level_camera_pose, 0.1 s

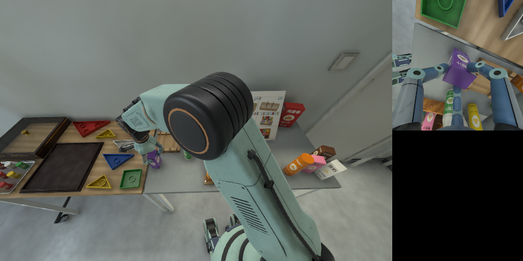R -217 580 307, 1 100 0, 10 0 99, 41, tips 0 -28 146, 26 14 146, -25 13 146. Base. Camera 1490, 0 78 63, 100 0 0
R446645327501600500510500599041t500500500i500500500m500500500 B500500500

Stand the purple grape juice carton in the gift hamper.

R448639326501600500507500600026t500511496i484492494m516492494
